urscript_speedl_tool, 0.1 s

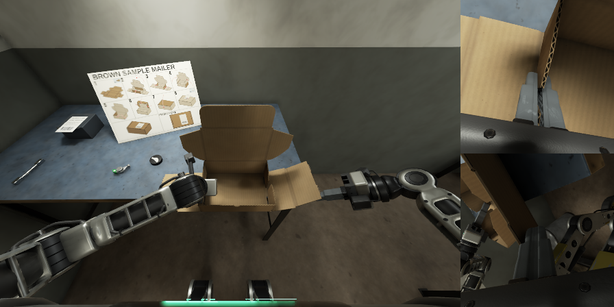R 276 448 216, -80 59 13, 55 80 -26, 0. L -95 488 279, 0 84 55, 100 0 0, 2. Base. Head 0 49. Camera 519, 0 75 66, 100 0 0

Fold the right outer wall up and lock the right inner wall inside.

speedl(in_tool([0.038, -0.127, 0.044, -0.22, 0.13, -0.63]), a=5) # right
rq_move(254) # right
speedl(in_tool([0.000, 0.000, 0.000, 0.00, 0.00, 0.00]), a=5) # left
rq_move(255) # left
set_base([0.000, 0.000, 0.00])
set_head([0.00, 0.00])
